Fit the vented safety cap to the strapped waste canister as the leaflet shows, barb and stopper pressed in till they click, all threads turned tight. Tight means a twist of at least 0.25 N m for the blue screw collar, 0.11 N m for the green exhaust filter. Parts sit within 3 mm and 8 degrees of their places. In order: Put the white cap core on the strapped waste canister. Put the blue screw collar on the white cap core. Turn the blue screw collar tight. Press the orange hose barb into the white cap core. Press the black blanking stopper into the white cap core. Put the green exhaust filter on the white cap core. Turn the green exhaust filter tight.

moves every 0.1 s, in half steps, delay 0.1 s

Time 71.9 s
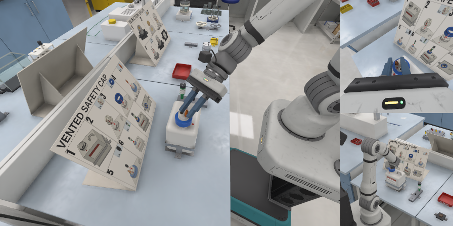C549 R511592328442565451436500577022e608487348

R507482507
R513464515498502501500
R523460535497504502500
R530476555497506502504
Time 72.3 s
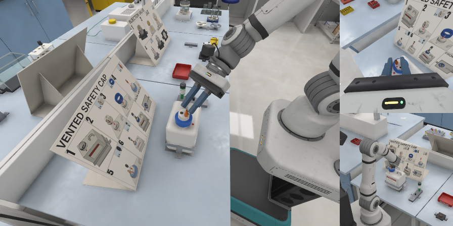C549 R513588330441564451436500577022e612486347

R531506574496508505500
R532534585495510506506
R528550591493510507500
R526556590494510509500
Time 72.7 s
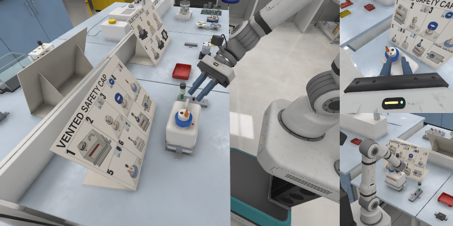C549 R520591348435559453442501581028e613486352

R525562586494510509500
R524566581494508509500
R522568582496508505500
R523566587501510502500
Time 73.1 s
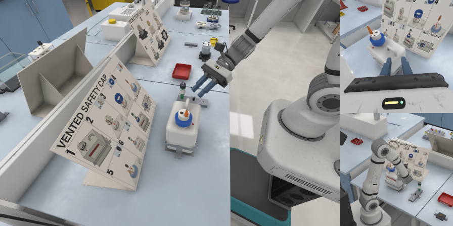C549 R525605366429553455447501585028e601491367

R526560590504510495500
R528558591506512491500
R526556590506512488500
R522558582506510488500
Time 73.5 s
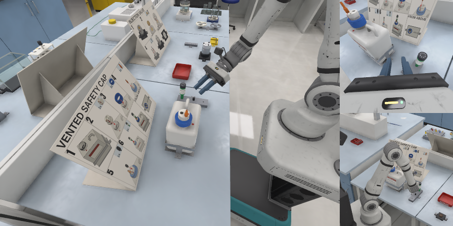C549 R530616383428557461453500588028e597496378

R510562562505508489500
R500566537504506492500
R487564512
R483558497
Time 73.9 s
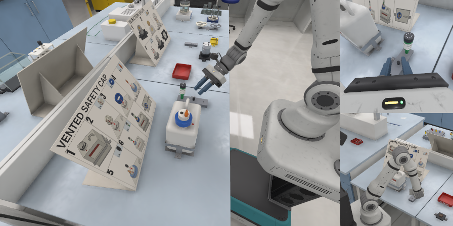C549 R531629394430563466457501590028e593503390

R483546493502502499500
R488534494
R494518495
hold
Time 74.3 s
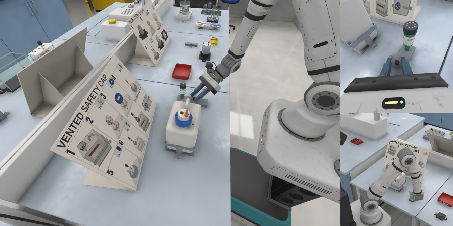C549 R528638393430563467458500591028e585510395

R500500500
hold
hold
hold
R498498501500500500472
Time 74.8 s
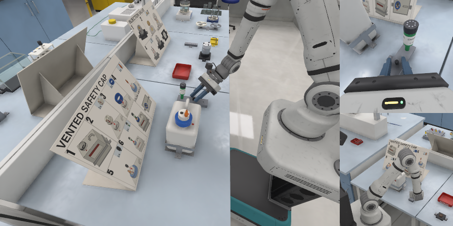C549 R528638393430563468458500591028e584511396

hold
hold
hold
hold
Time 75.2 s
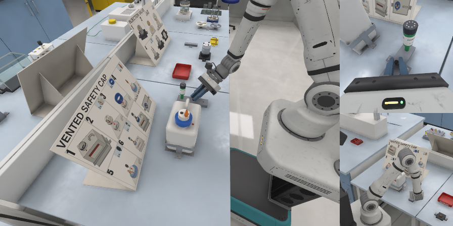C549 R527638393430563468458500591011e584511396

hold
hold
hold
R502484499
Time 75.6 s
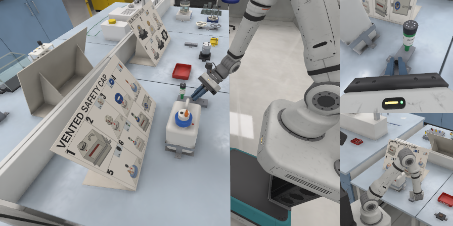C549 R527638393430563468458500591010e584511396

R499466496500498500500
R497454485500494500500
R495450472498488501500
R490440455498480501500
